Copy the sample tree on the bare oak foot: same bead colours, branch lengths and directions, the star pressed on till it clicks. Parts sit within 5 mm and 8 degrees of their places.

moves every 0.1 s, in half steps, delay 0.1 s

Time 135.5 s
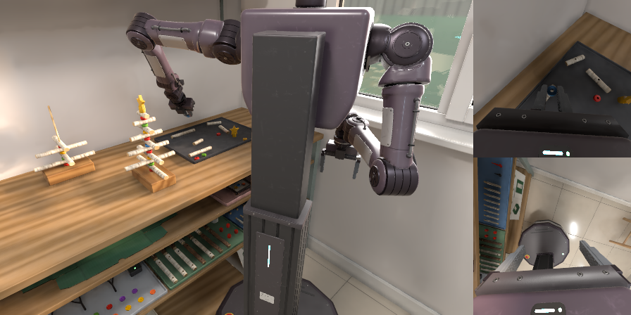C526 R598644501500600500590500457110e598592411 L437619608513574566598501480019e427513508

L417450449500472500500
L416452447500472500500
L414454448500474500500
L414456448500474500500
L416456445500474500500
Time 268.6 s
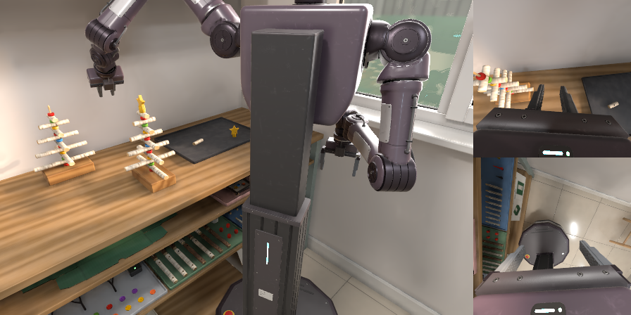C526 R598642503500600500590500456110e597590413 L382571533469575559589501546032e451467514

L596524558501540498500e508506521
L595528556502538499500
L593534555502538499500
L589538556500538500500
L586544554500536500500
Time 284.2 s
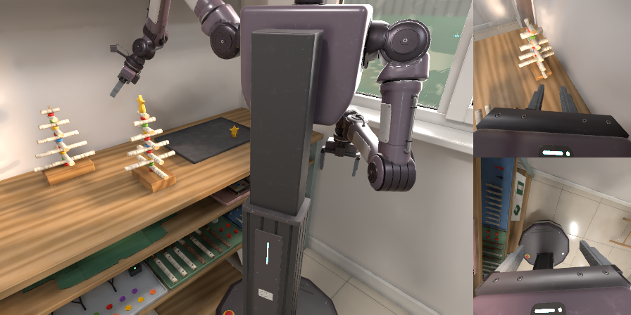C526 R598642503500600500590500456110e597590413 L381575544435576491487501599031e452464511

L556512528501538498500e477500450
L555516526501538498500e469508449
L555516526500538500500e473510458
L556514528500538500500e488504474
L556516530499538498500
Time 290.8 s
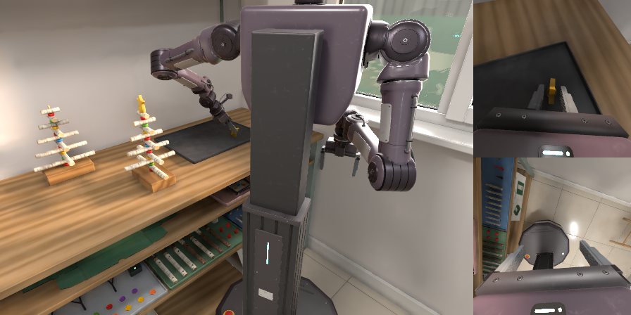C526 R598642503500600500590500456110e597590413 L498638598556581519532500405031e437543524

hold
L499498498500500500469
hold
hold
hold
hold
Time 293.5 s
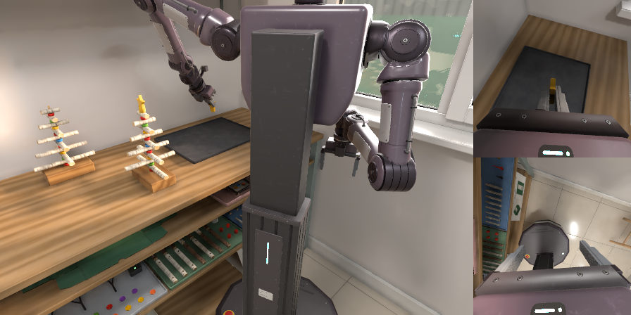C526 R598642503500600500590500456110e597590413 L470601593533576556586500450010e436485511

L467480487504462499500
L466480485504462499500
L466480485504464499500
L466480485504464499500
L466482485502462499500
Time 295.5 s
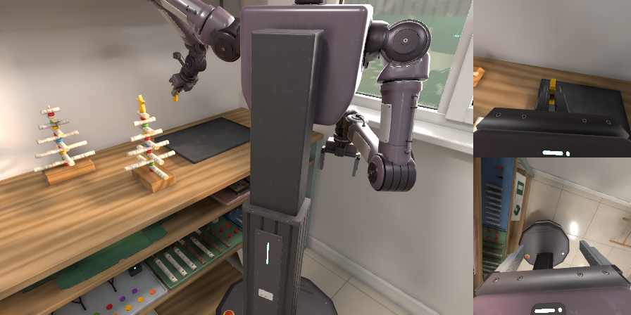C526 R598642503500600500590500456110e597590413 L430583575442568546562500579010e436481504

L459484474501462504500
L459484472501462504500e508502529
L460484470501462502500e520488532
L460482470501462502500e528478532
L458484470501462502500e532474532
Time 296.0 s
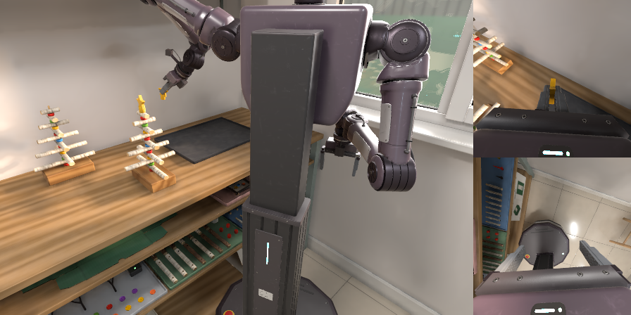C526 R598642503500600500590500456110e597590413 L418579568428566522530500595010e439480512

L456484471501462502500e534472532
L458484470500462500500e535474529
L458484468500462500500e537476527
L455484467500462500500e534480526
L455482467500462500500e520492519
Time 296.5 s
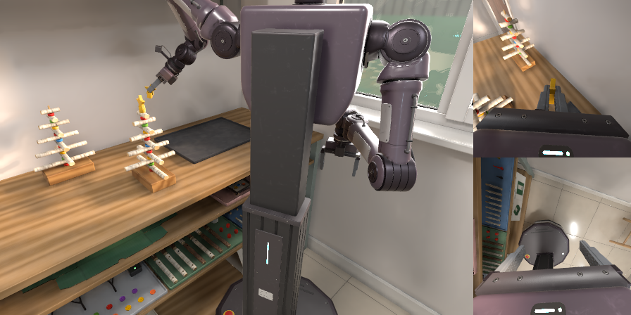C526 R598643503500600500590500456110e597590413 L406575560424565495493500600010e448473519

L455484465500462500500e514498519
L452486464500462500500e516500520
L452484464501464502500e509506518
L452484462501464502500e510506520
L449484460500462500500e507510523
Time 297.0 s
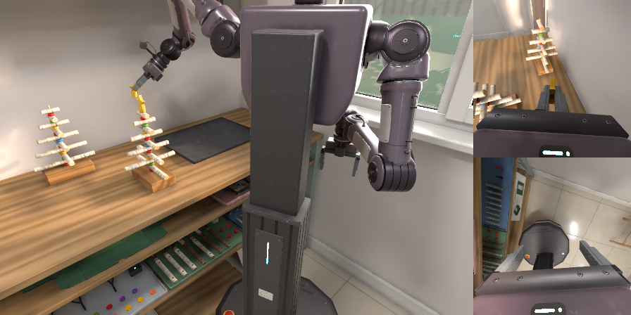C526 R598642503500600500590500456110e597590413 L393571551431565468459500591010e452473524

L447484459500462500500e502518522
L444484456500464500500e503520524
L436484450500472500500e498518515
L428482444501480502500
L420482438502492499500
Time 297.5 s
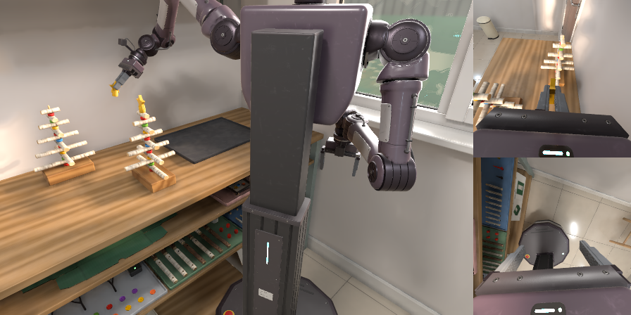C526 R598643503500600500590500456110e597590413 L376567540444565448432501574010e451477528

L420484440503500497500
L451490460
hold
hold
hold
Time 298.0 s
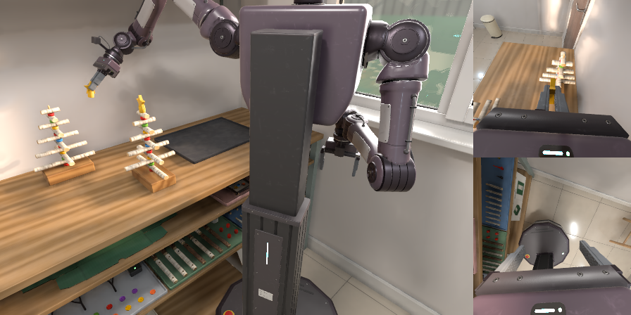C526 R598642503500600500590500456110e597590413 L363565530446566448431500572010e448477524

L501498498
L499498496502500499500
L480496481505500496500
L446494457510500491500
L425494440513502486500
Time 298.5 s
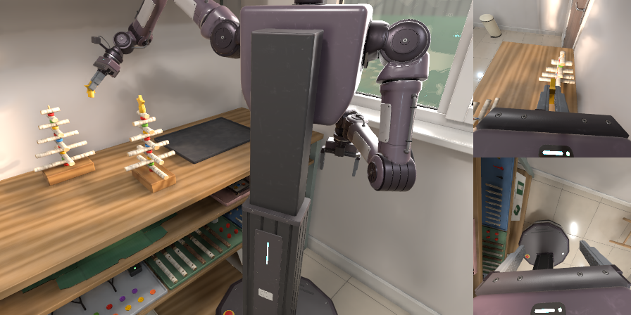C526 R598643503500600500590500456110e597590413 L360565528447568450431500572010e445477521

L419496436515502485500
L430498443513502486500
L448500457511502488500
L467500472
L483498484504500499500
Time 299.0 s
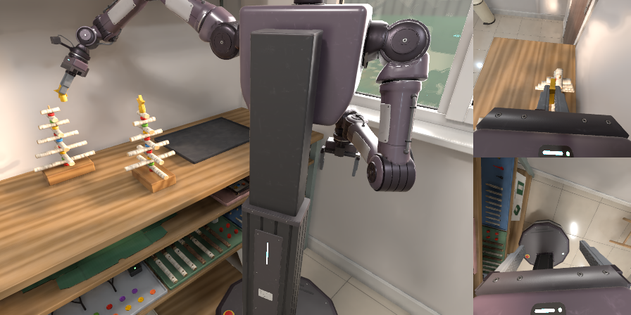C526 R598642503500600500590500456110e597590413 L341565514456580459432500573010e438481513

L491498492
L498498494502500499500
hold
hold
hold
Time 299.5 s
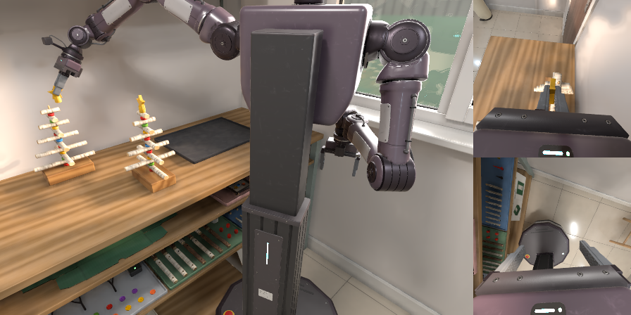C526 R598642503500600500590500456110e597590413 L339565513457581460432500573010e438482512

hold
hold
L503498497
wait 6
L479498491
L457498487
L457502489
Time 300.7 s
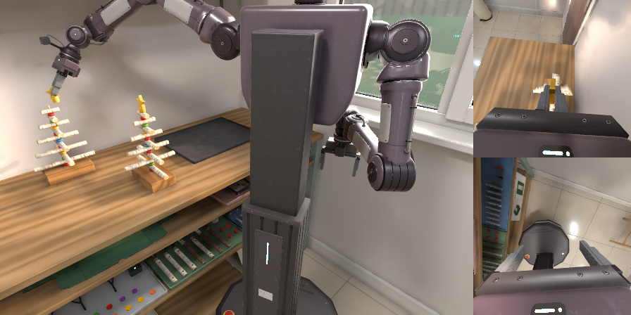C526 R598643503500600500590500456110e597590413 L337565512457581460432500573010e437483512

L466504491
L483504492500500500500
L498506494
L503510497
L503514497
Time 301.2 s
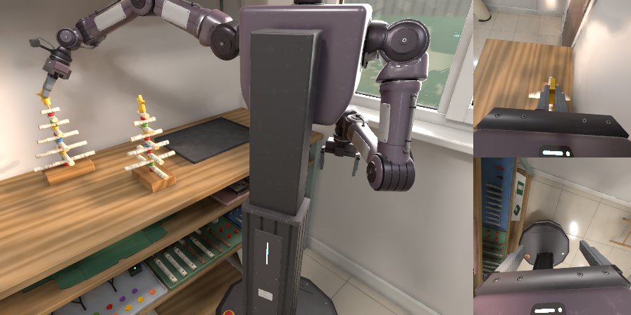C526 R598642503500600500590500456110e597590413 L330567511457581460432500573010e433492514

L501514498
L501514498
L501512496
L501510496
L501516496
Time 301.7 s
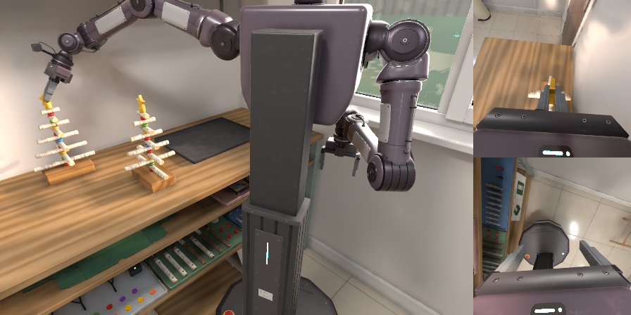C526 R598643503500600500590500456110e597590413 L330570511457581460432500573010e433494514

L498520494
L498520494
L498522494
hold
hold
L499514496
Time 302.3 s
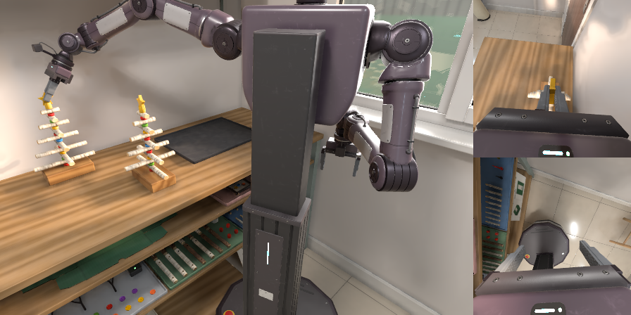C526 R598643503500600500590500456110e597590413 L330570511456581460432499573010e432495514

L501506496
L501502498
L501498498
hold
L503496495
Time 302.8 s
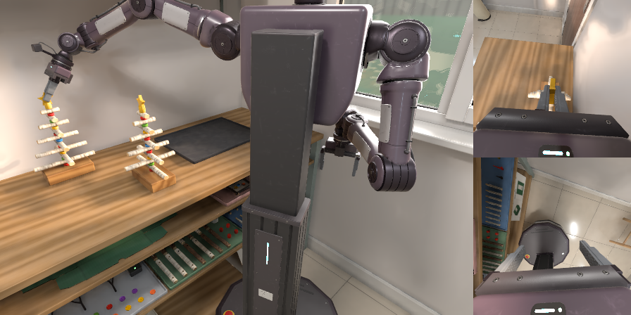C526 R598642503500600500590500456110e597590413 L330570511457581460432500573010e433494514

hold
hold
L501496496500500500540
L501496498500500500540
L501496498500500500540
L501496496500500500540
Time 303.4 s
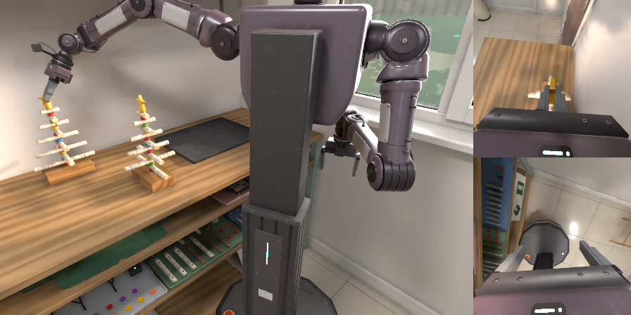C526 R598642503500600500590500456110e597590413 L330570511457581460432500573022e433493514

L503498497500500500538
hold
hold
hold
hold
hold
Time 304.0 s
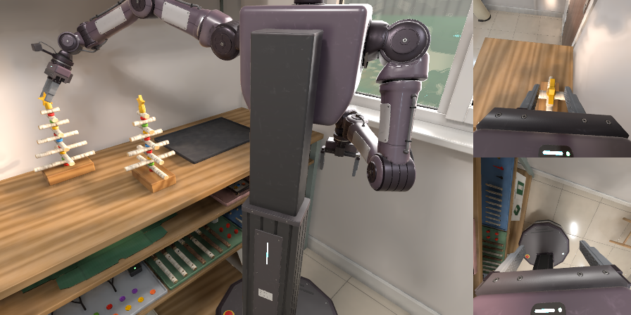C526 R598642503500600500590500456110e597590413 L330570511457581460432500573056e433493514

L506498498
L520498511
L539498526
L563498540
L586498546
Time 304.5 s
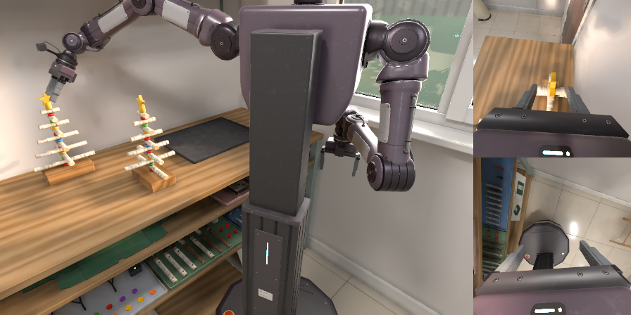C526 R598642503500600500590500456110e597590413 L334570514457581460432500573060e434490515

L598498545
L603498539e534450501
L605500532
L608500527
L608500521
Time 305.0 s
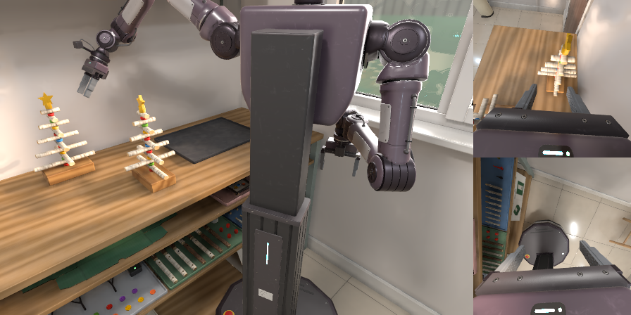C526 R598643503500600500590500456110e597590413 L363570527456580460432500573060e445473513

L609500517
L609500510
L604500506
L585500501e500490479
L564500498e492498479
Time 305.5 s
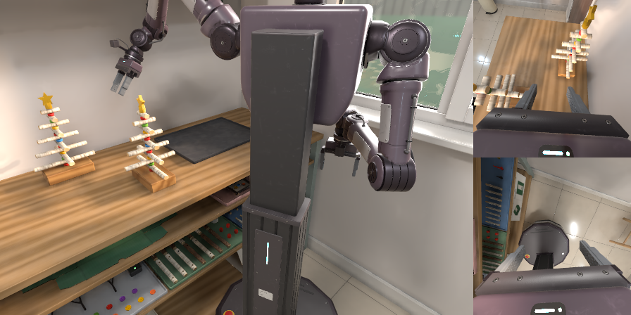C526 R598642503500600500590500456110e597590413 L390570531456580460432500574060e450466509

L541502497
L522500496
L512500497
hold
hold
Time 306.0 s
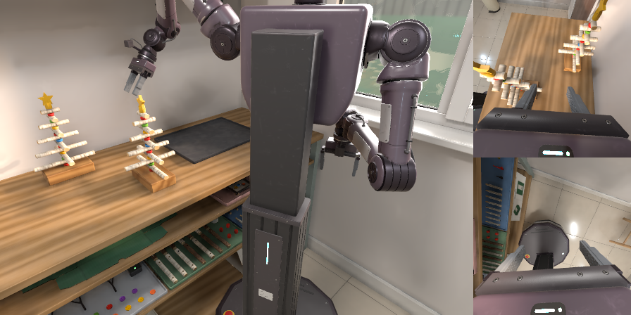C526 R598642503500600500590500456110e597590413 L400570531456581460432500573060e449465506

hold
hold
hold
hold
hold
